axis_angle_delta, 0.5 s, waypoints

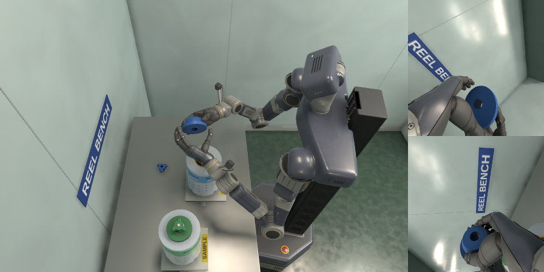R 474 69 449, 9 86 50, 90 14 -40, 69, tips 15 10 124, 20 91 128, 4 97 125, -13 99 121, -27 93 108. L 467 101 439, 30 -92 24, -89 -37 -28, 96, tips 15 18 120, 21 -112 121, 4 -112 122, -12 -113 118, -28 -111 98. Base. Camera 288 774 1311, 12 -59 -79, -98 -21 0

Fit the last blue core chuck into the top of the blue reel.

right position: 0.0 0.0 0.0; gripper: 5.4; thumb: 0.0 2.8 -0.5; index: -0.1 -0.7 0.1; middle: 0.0 -1.6 -0.1; ring: 0.2 -1.0 0.1; little: 0.0 -0.1 0.0
left position: 0.1 -0.3 0.1; rotation: -0.53 0.29 0.79 0.1; thumb: 0.0 -0.5 0.3; index: 0.0 0.5 0.3; middle: 0.0 0.4 0.3; ring: 0.0 0.5 0.3; little: 0.0 0.5 0.3
